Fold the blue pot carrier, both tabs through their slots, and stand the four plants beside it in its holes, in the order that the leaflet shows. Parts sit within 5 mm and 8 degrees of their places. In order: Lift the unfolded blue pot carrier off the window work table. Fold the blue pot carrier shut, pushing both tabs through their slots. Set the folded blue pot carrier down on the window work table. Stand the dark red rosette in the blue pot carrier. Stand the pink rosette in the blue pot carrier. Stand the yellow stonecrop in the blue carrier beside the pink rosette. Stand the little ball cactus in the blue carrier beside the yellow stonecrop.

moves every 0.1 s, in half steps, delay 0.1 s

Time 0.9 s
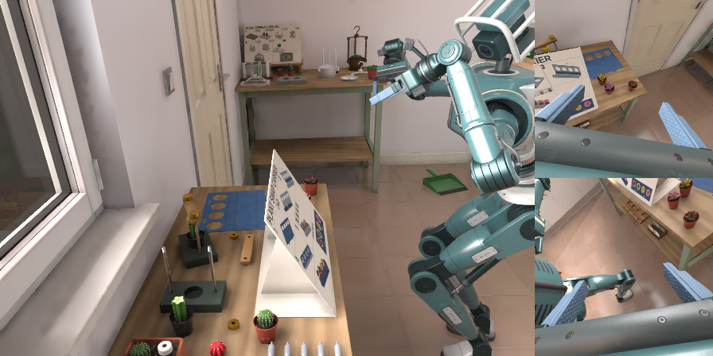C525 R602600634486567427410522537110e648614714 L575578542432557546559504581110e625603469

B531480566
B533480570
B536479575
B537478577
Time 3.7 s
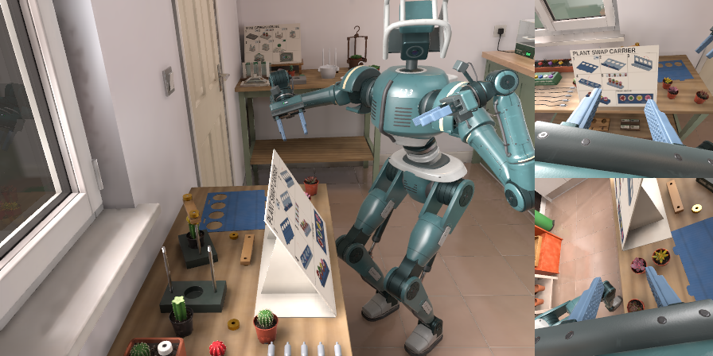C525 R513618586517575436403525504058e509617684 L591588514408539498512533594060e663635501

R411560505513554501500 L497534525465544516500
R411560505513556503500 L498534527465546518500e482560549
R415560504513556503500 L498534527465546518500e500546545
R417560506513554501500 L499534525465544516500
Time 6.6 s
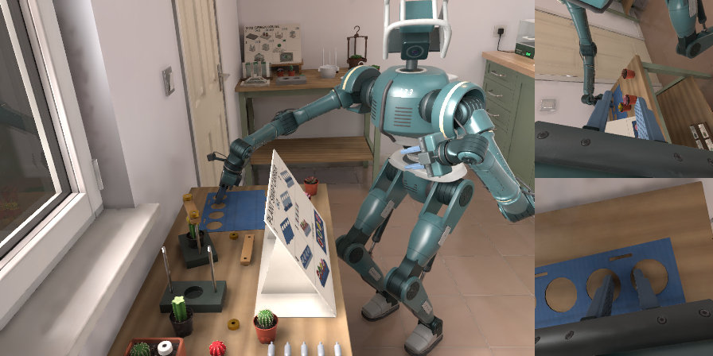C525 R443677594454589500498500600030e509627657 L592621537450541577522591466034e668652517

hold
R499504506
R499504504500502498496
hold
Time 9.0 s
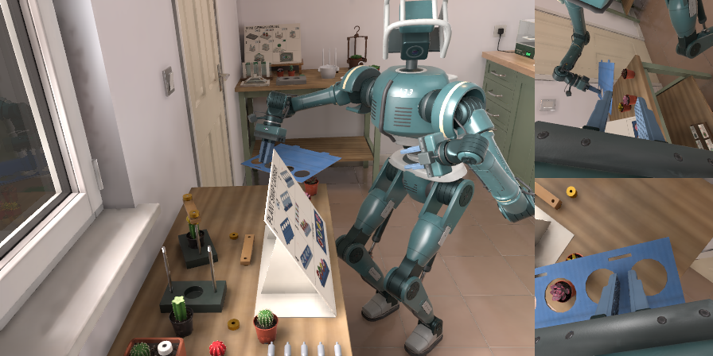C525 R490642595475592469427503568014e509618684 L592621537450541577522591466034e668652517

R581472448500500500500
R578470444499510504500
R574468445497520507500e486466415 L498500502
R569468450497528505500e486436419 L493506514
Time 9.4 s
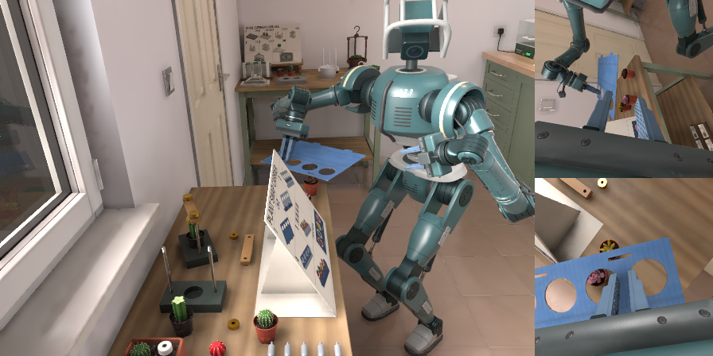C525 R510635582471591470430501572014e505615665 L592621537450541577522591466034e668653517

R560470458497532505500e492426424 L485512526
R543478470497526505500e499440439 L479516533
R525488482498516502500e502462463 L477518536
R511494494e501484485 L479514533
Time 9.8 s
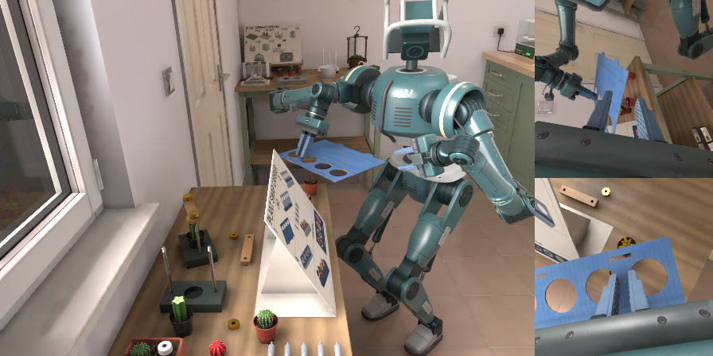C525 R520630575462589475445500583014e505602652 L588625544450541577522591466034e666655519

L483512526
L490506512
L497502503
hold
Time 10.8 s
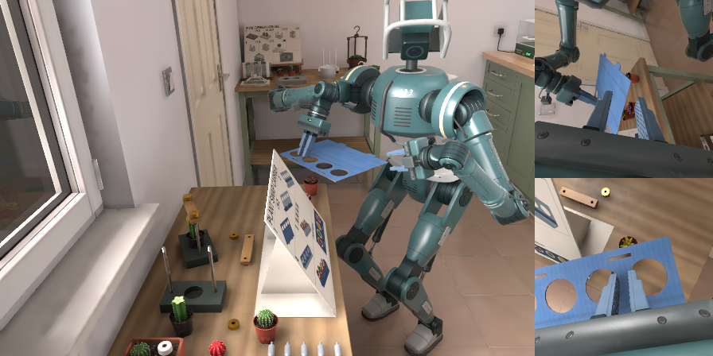C525 R520630575462589475445500584014e505602652 L585628549448532579518595473034e666661527

L489518525525498519500
L488516527527498519500
L486512528524500515500
L482506529519500514500
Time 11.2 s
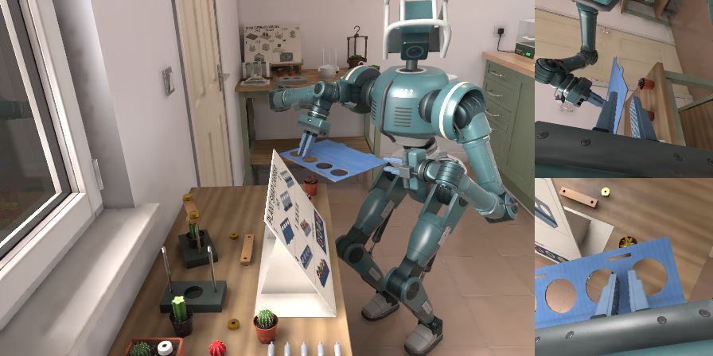C525 R520630575462589475445500584014e505602652 L583631554444512582506599490020e667668540

L482502529512500510500
L485500524505500503480
L491500514
hold
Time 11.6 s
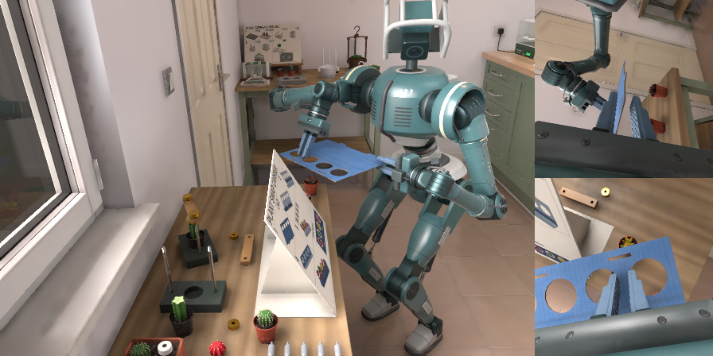C525 R520630575462589475445500584014e505602652 L579632560444500583499600500017e665671548

hold
R500500500500500500512
hold
hold
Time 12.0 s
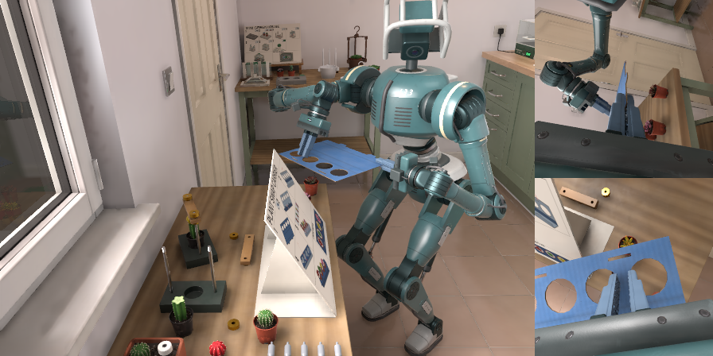C525 R520630575462589475445500584017e505602652 L579632561444500583499600500001e665671548

hold
R500496500500500500508
R498482500e498476502
R495468503e498456511
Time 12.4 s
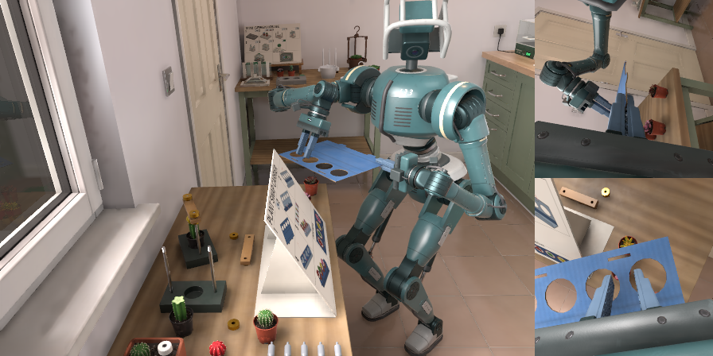C525 R520629575462589475445500584034e505602651 L579632561444500583499600500001e665671548

R481472518499498496500e499460531
R468486534498496490500e496474564
R455498549494494481500
R450500554488492472500
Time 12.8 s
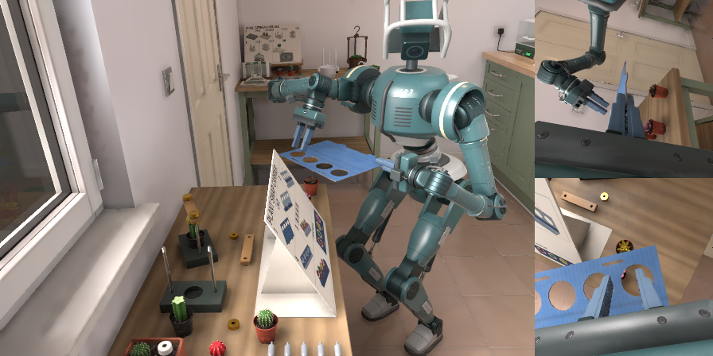C525 R516624579465590474444503583034e504594659 L579631561444500583499600500001e665671548

R464500541478488464500
R483498524471488459500e516548582
R493498514468488458500e519546569
R498500509468488458500e521536559
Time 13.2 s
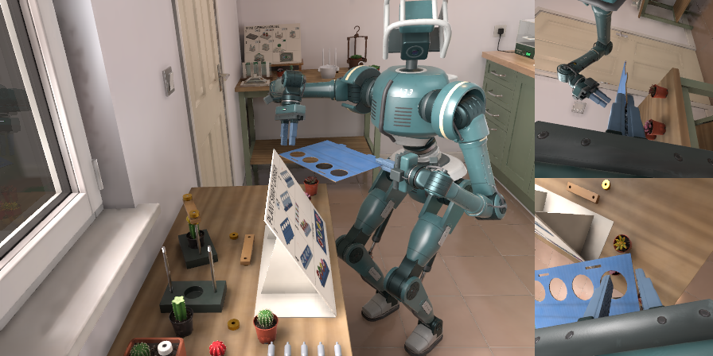C525 R508624588496589455442535574034e507604685 L579632561444500583499600500001e665671548

R496502511470488455500e522534555
R491506514469490453500e523536548
R481506516467490454500e521532538
R478502519468492458500e519530529
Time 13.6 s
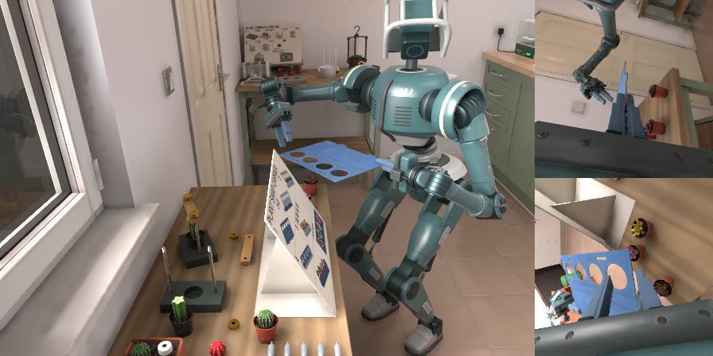C525 R507624591525574438453565559034e511610693 L579632561444500583499600500001e665671549

R481504514471494463500
R491508506475494471500
R498508500481494478500
R502508500488496484500
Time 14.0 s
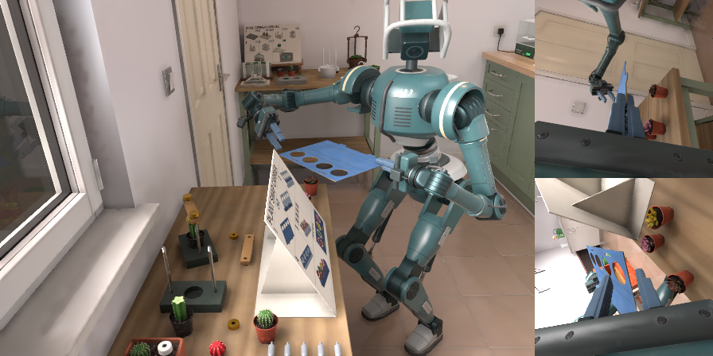C525 R503625594548546425473589537034e514618698 L579631561444500583499600499001e665671548

hold
hold
hold
hold
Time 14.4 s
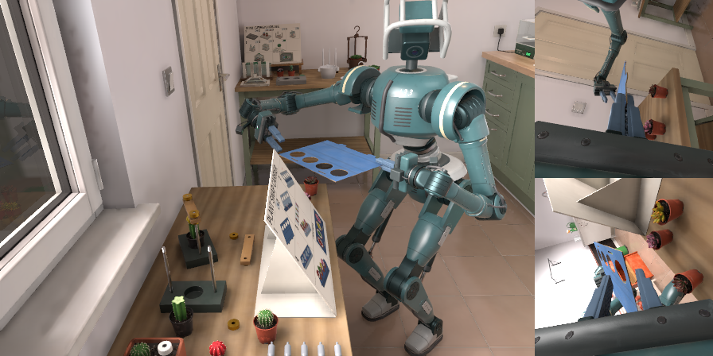C525 R503626594551541424477591534034e515619698 L579632561444500583499600500001e665671548

R503504495493500495500
R506508490486500491500
R509512486479500488500
R511512483474500485486
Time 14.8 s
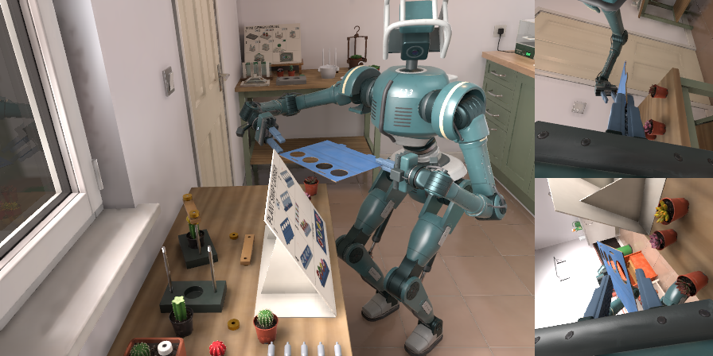C525 R504627592552533421481594527034e516622698 L579632561444500583499600500001e665671548

R514512481474500483500
R514512479474500483500
R517508474474500485500
R518504471479500486500
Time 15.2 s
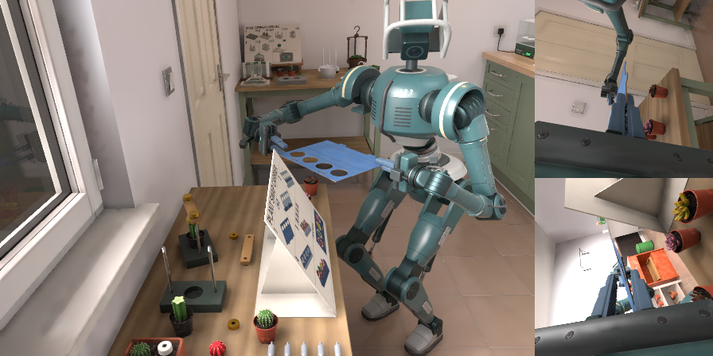C525 R507630588555510417493599507020e519632695 L579632561444500583499600500001e665671548

R519500473486500491500
R517500476493500495480
R511500485
hold
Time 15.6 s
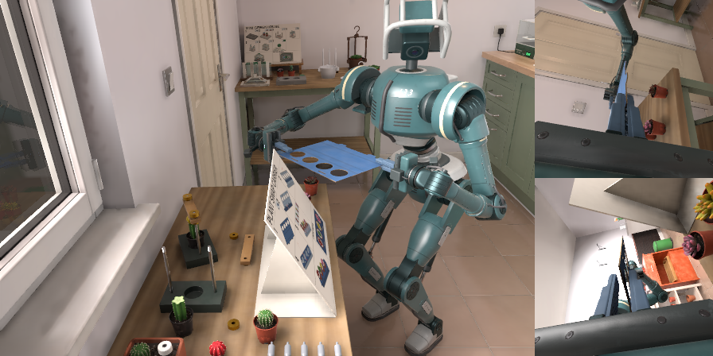C525 R510630583555499417499600498012e519636692 L579632561444500583499600500001e665671548

hold
L500500500502500500500
R500494498497500507500 L498500498503500497500
R498488498492500512500 L498498498505500493500
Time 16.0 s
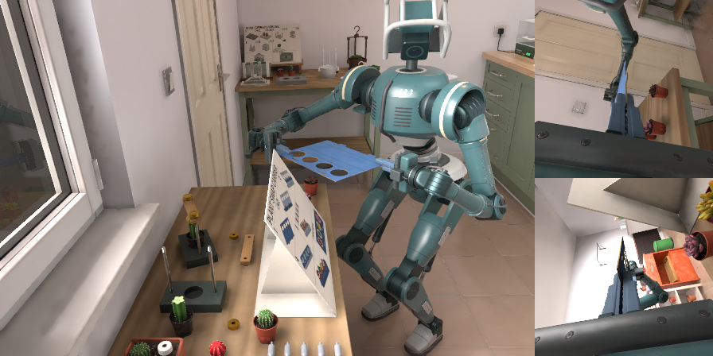C525 R510630582555499417498600498001e519636692 L579632561444500583500600500001e665671548

R498486498487500517500 L496496499506500490500
R498482498484500522500 L495496497510500488500
R500478498481500527500 L495496495511500485500
R500476498480500529500 L495496495511500483500
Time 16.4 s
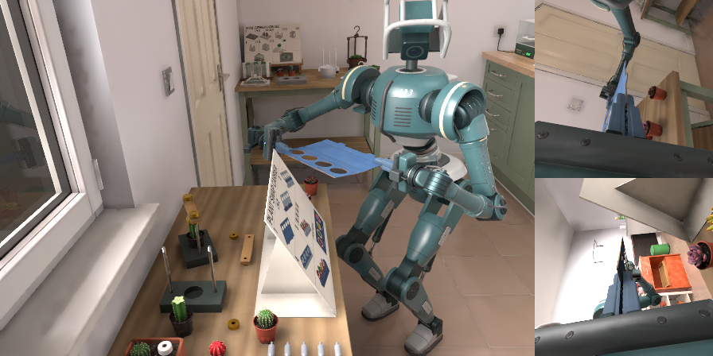C525 R510627582555499417486598490001e519636691 L578631560444499583506600505001e664671547

R500474500478500531500 L493494495512500481500
R500472502475500536500 L491494496516500478500
R502472502474500539500 L490494494516500478500
R504472501474500539500 L492494493516500478500
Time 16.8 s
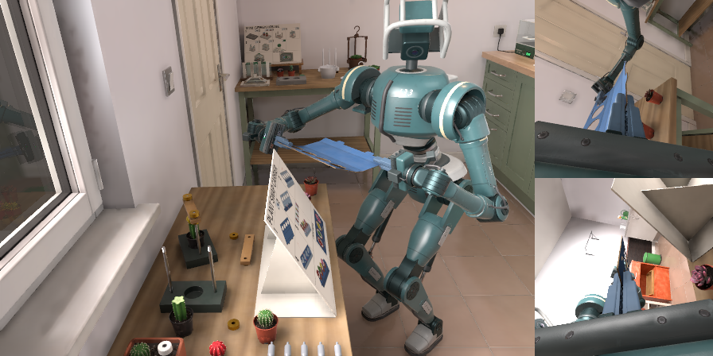C525 R510622582555500417462589475001e519636690 L576630559444500583520597514001e664670543

R507474503474500539500 L492494493516500478500
R507476505474500539500 L493494495516500478500
R510476506474500539500 L490494494516500478500
R510478506474502539500 L490494494516500478500
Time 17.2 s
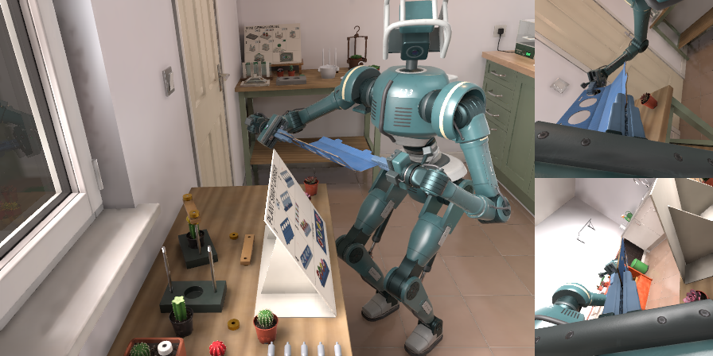C525 R511615583555500417436565458001e519637690 L575628558444499583537589526001e663668538

R512480508473500537500 L490494494516500478500
R512482508473500537500 L490494494514500479500
R514482507474500539500 L490494494516500478500
R514484507474500539500 L492494493516500478500
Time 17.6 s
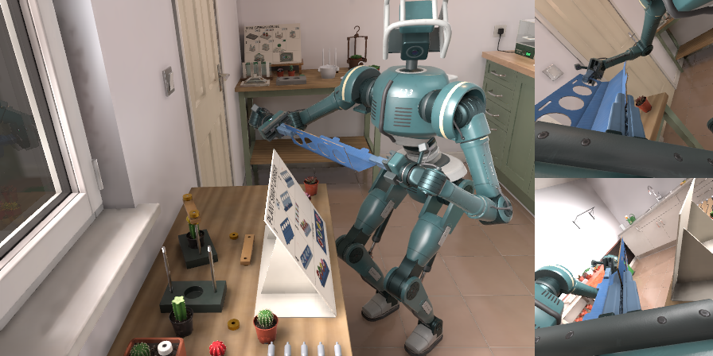C525 R514611584555499416422535448001e521639691 L572627556445500583551579534001e662667534

R514486509474502539500 L492494493516500478500
R512490510474502539500 L490494494516500478500
R512492510474500539500 L490496494516500478500
R514494509474500539500 L490496494516500478500
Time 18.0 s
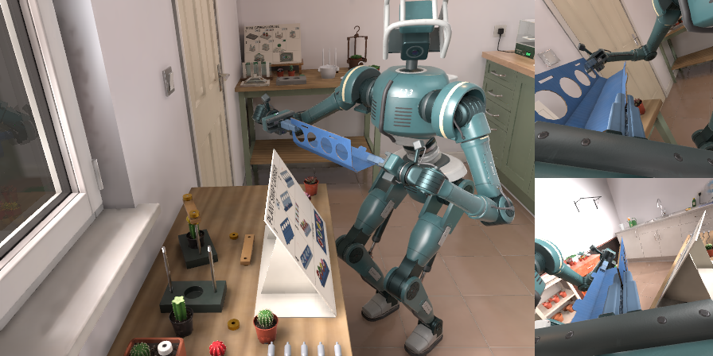C525 R517609586555500416416505445001e522640691 L571626555445499583562567541001e661665532

R514496509474502539500 L490494494516500478500
R514498509474502539500 L490494494516500478500
R514500507477500536500 L492496493514500481500
R511502506478500531500 L492496493513500483500
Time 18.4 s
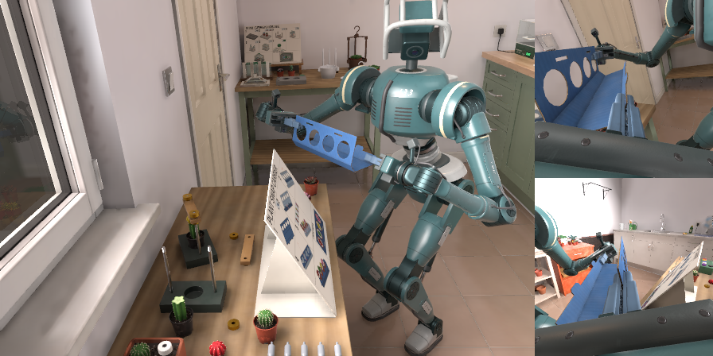C525 R521608589554500416421466449001e525644691 L568625554445499584573548548001e660663527

R510502506481500527500 L493498495511498485500
R507502505486502519500 L495498497508498488500
R504500501490502512500 L497498497505500493500
R500500500 L498500498
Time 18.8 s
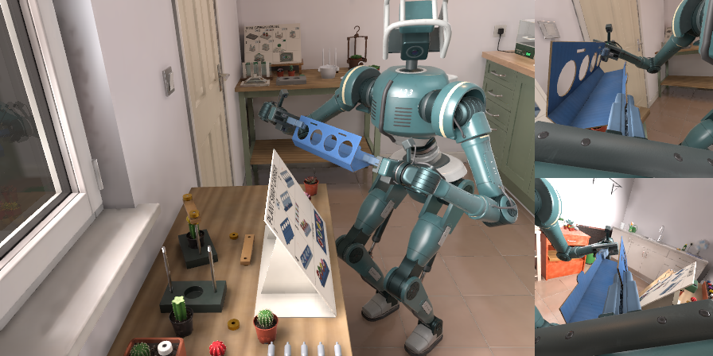C525 R523608590554500416429447454001e527646691 L567624553445499584577538551001e660662525

hold
hold
R502500500497502503500 L500500500502498498500
R502502502493502508500 L500498500505498495500
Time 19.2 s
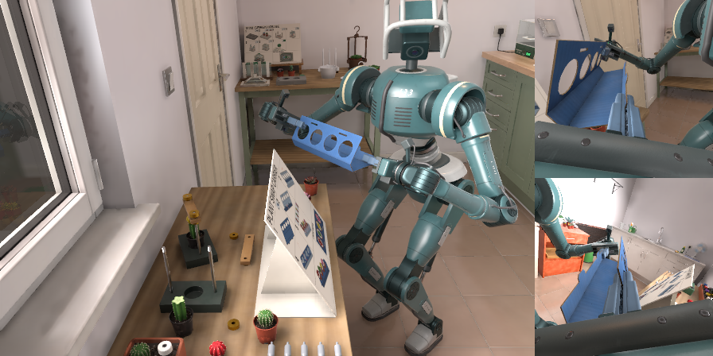C525 R523608590554500416429446454001e527647691 L567624553445499584578537551001e660662525

R505502503492502512500 L500498500507500492500
R507502505489502515500 L498500500506500490500
R510506506487502517500 L498500498508498488500
R510508506486502521500 L498498498509498486500
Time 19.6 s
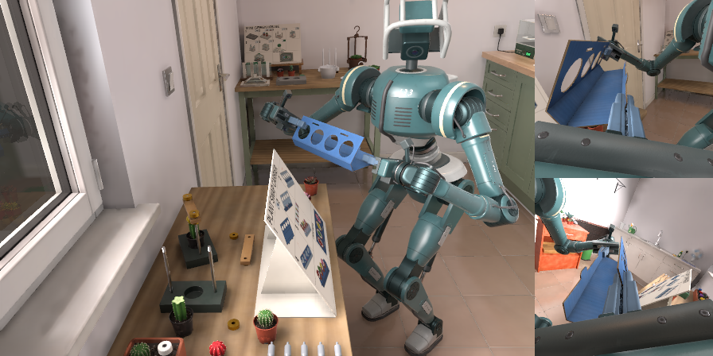C525 R524609591554499416435437458001e529648692 L567624553445500584580531552001e660661524

R511508506483502524500 L498500498511498483500
R512510508481502527500 L498500498513498483500
R512510508482502529500e514510507 L498500498513498483500
R511512506482502529500e515510505 L496500499513498483500
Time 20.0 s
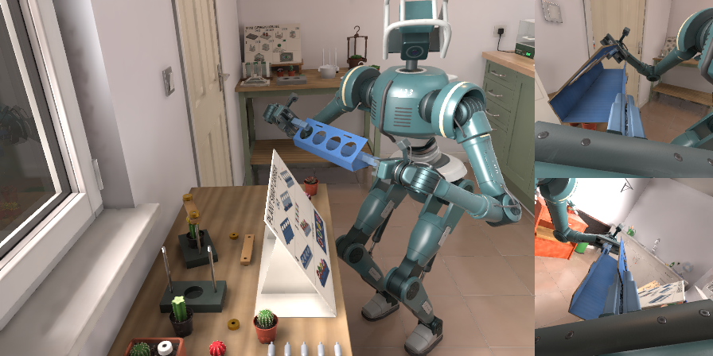C525 R526611592554499416446423466001e532651692 L567624552445500584582518554001e661660523

R510510506481502527500 L496500499513498483500
R509510504484502522500 L498500498511498485500
R507508503487502517500 L498500498508498488500
R504506501490504512500 L498500498507498492500
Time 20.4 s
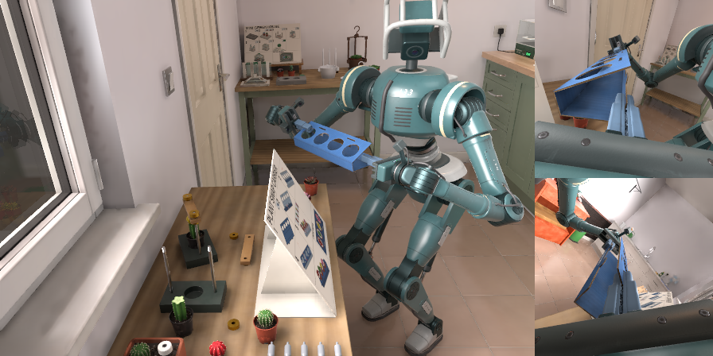C525 R529613594555499416462411476001e535653693 L566624552445499584584504555001e661659522

hold
hold
R498500498498502500500
hold
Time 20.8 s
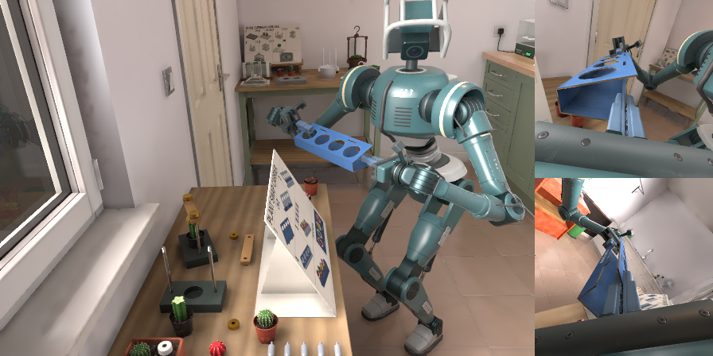C525 R529614594554499416467408479001e536654693 L566624552446499584584500554001e661658521

hold
R500500500498504500500
R502500500497504503500 L500500500502498498500
R502500500495504505500 L498500500503498497500
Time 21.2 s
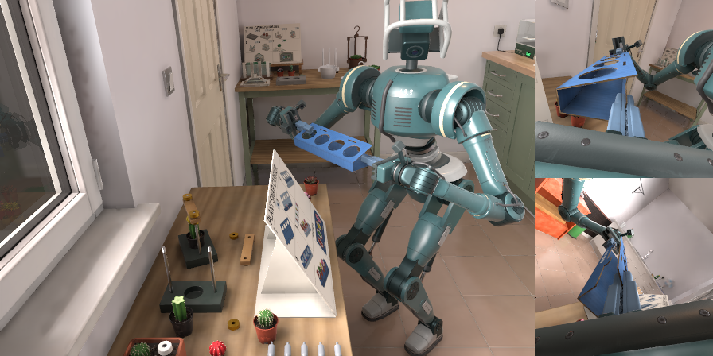C525 R529614594555499416467408479001e536654693 L566624552446499584584500554001e661658521

R500502500495504505500 L498500500503498497500
R502504500495504507500 L498498500503498497500
R502504502493504508500 L498498500503498497500
R502502500493504506500 L498500500503498497500
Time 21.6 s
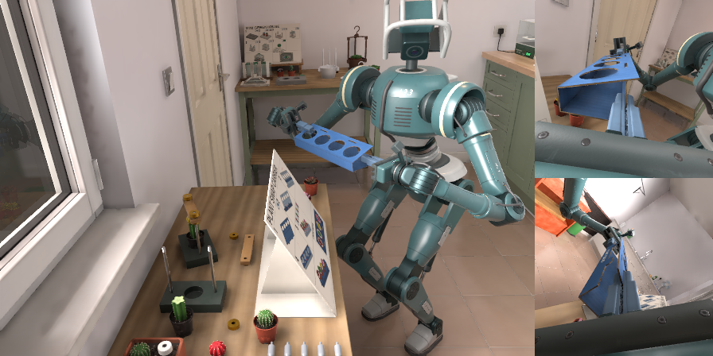C525 R530615595554500416472406482001e538655693 L566624552446499584584497554001e661658521

R500502500495502505500
hold
hold
hold
